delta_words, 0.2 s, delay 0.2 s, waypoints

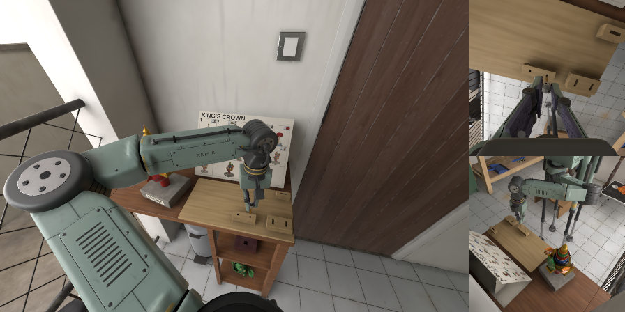R 56 450 333, 0 100 0, 100 0 4, 14. Camera 568, 0 61 79, 100 0 0

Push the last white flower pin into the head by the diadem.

R left 43 up 62 away 15 tipaway 0 close 7
